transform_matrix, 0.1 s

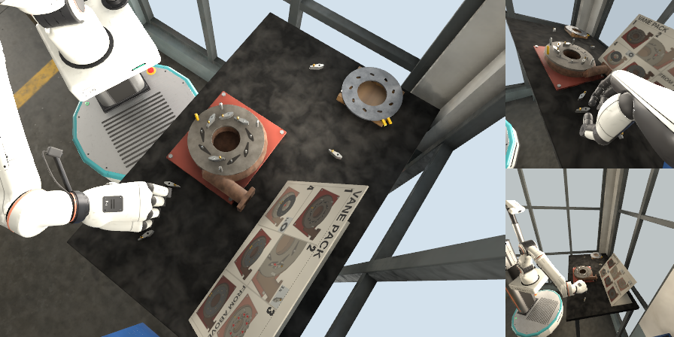R 614 -49 25, -17 18 -97, 52 85 7, 9, tips 24 45 155, 25 88 157, 9 62 105, -14 57 94, -30 55 84. Base. Camera 940 62 881, -27 17 -95, 54 84 0
matrix: -0.838 0.519 -0.168 0.614 0.491 0.852 0.183 -0.049 0.238 0.071 -0.969 0.025; gripper: 0.009; thumb: 0.024 0.045 0.155; index: 0.025 0.088 0.157; middle: 0.009 0.062 0.105; ring: -0.014 0.057 0.094; little: -0.030 0.055 0.084
base: 0.000 0.000 0.000

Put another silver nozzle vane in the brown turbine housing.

matrix: -0.838 0.519 -0.168 0.614 0.491 0.852 0.184 -0.046 0.238 0.072 -0.969 0.023; middle: 0.009 0.062 0.106; ring: -0.014 0.057 0.093
